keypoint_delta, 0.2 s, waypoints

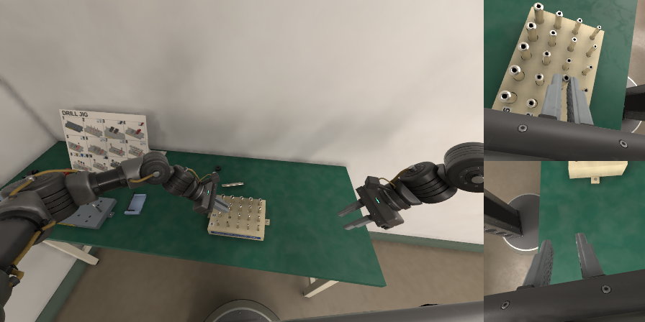R 304 514 245, -57 82 -4, -7 0 100, 30. L -60 612 337, 66 75 -4, -5 -1 -100, 9. Base. Camera 725, 0 73 68, 100 0 0

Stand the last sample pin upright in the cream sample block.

R500500499 L499502499501500510500500493 B500500500
